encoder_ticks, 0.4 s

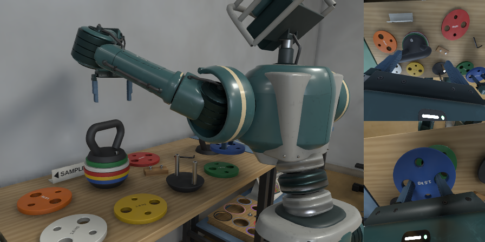R joints 97 40 -102 124 -89 81 -119, 353 -122 98, 0 0 -100, -38 93 0, 55. L joints 125 46 -111 80 -68 99 -149, 504 306 298, 0 0 -100, 0 -100 0, 110. Torso joints 333. Base. Camera -423 622 412, 82 -54 -20, -55 -84 3
3155,2501,885,3457,1031,2967,696,55,3469,2577,781,2957,1276,3174,351,110,333,0,0,2048

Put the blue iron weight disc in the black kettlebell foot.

3181,2291,941,3416,1090,2985,993,45,3470,2578,781,2961,1276,3173,353,110,334,0,0,2048
